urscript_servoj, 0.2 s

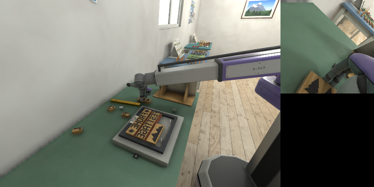R joints 6 77 296 -37 -85 104, 789 -197 22, 0 0 -100, -25 -97 0, 40, tips 15 17 122, 24 72 123, 6 72 123, -8 29 70, -17 30 60. Torso joints 713. Base. Camera 703 656 536, 11 -87 -48, -99 -13 -1
servoj([0.1122, 1.3488, 0.296, -0.6451, -1.4793, 1.8162])
rq_move(146)
set_thumb([0.015, 0.017, 0.122])
set_index([0.024, 0.072, 0.123])
set_middle([0.006, 0.072, 0.123])
set_ring([-0.008, 0.029, 0.070])
set_little([-0.017, 0.030, 0.060])
set_torso([0.713])
set_base([0.000, 0.000, 0.0000])

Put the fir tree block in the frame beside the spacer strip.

servoj([0.1127, 1.3536, 0.294, -0.6445, -1.4827, 1.8128])
rq_move(186)
set_thumb([0.016, 0.036, 0.118])
set_index([0.022, 0.062, 0.121])
set_middle([0.006, 0.064, 0.120])
set_ring([-0.008, 0.028, 0.066])
set_little([-0.016, 0.030, 0.057])
